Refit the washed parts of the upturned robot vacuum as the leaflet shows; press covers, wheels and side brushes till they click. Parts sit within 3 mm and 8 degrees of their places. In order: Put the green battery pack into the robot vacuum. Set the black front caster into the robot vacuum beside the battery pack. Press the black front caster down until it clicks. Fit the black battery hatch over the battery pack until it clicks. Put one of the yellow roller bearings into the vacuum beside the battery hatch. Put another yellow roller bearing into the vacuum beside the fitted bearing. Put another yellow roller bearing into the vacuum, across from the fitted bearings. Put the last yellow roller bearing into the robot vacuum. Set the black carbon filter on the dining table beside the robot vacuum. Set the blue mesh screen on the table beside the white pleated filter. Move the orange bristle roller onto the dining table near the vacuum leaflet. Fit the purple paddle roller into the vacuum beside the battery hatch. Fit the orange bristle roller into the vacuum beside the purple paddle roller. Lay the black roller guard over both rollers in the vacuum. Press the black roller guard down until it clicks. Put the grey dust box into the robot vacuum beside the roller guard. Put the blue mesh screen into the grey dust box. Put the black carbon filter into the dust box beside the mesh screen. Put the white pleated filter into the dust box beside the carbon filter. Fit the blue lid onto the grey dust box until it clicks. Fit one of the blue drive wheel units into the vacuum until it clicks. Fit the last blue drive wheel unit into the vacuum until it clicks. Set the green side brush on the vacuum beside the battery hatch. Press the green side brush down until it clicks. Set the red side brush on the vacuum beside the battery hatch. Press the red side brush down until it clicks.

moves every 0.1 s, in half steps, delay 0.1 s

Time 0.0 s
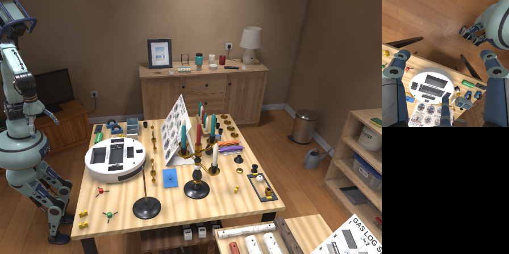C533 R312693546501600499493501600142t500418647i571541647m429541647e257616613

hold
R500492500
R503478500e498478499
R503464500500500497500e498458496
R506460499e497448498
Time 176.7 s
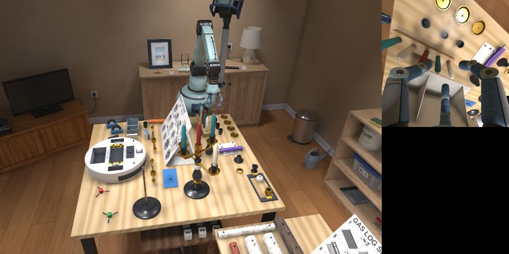C533 R542721661502599487517487402061t500461647i534519647m467519647e526616740

R551522403494498498500
R549528401494496498500
R547534405494496498500
R543542407
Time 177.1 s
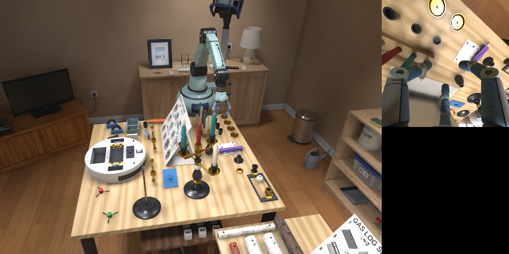C533 R553725640503599485520485403061t500461647i534519647m467519647e532627723

R540548407494498498500
R535558410
R531564415494498498500
R527570417494496498500
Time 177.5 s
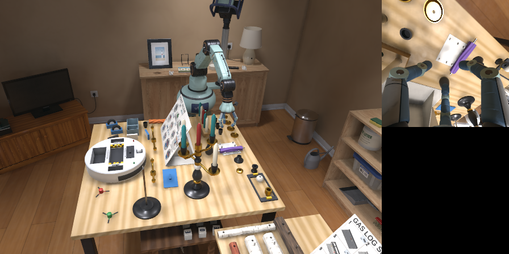C533 R561736621504598483521482404061t500461647i534519647m467519647e538644707

R523572422
R519568434
R515556448496500499500
R512540466
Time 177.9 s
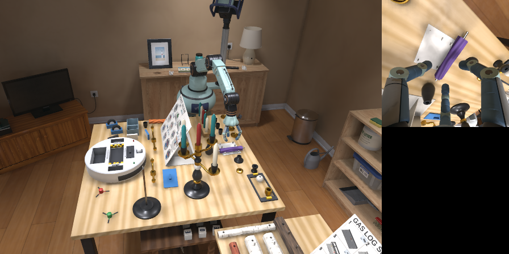C533 R566750606504598481522481404061t500461647i534519647m467519647e541664697

R505526481
R502512491
R500506497
hold
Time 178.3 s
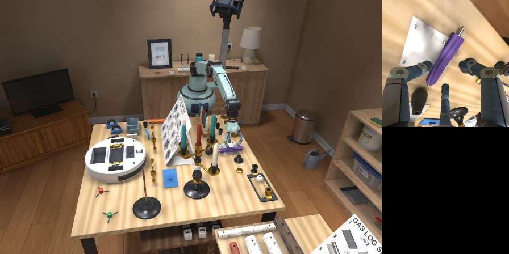C533 R567754602505598480522479405061t500461647i534519647m467519647e542669695

hold
hold
R501520496500498500500
R501540493
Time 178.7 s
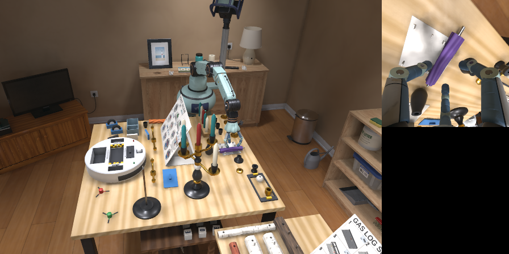C533 R567756602505598480522479405061t500461647i534519647m467519647e542670695

R501542496
R500530500
R499518502
hold
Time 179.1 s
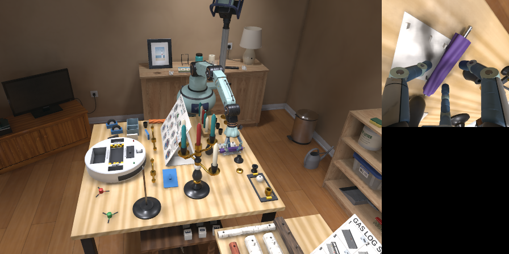C533 R567763601505598480523479405061t500461647i534519647m467519647e542675693

hold
hold
Rt500506501i495497500m506497500
hold
Rt500507501i495497500m506497500
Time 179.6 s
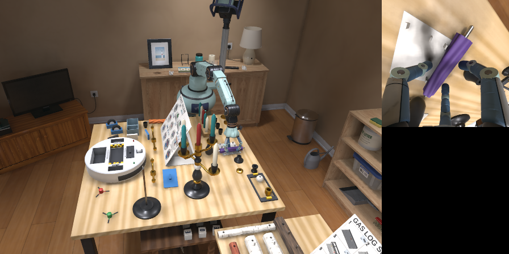C533 R567763601505598480523479405053t500466648i531518647m471517647e542675693

Rt500508500i495497500m505497500
Rt500509500i495497500
Rt500509499
Rt500511497i496498499m502498499
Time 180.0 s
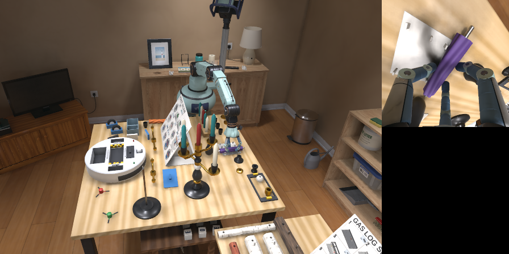C533 R567763601505598480523479405043t500472648i526516647m474516647e542675693

Rt500513496i495496499m503496498
Rt500514495i494493498m504494498
Rt500514494i494491497m505491497
Rt500515494i495489497m505490497
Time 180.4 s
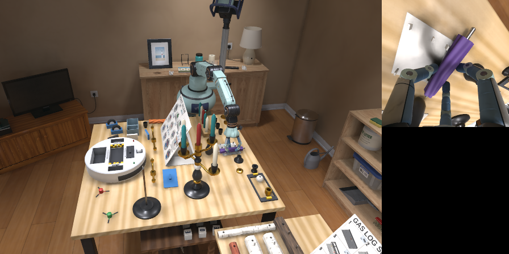C533 R567763601505598480523479405042t500475648i525517647m474517647e542675693

hold
R500496500
R500478500
R500454500
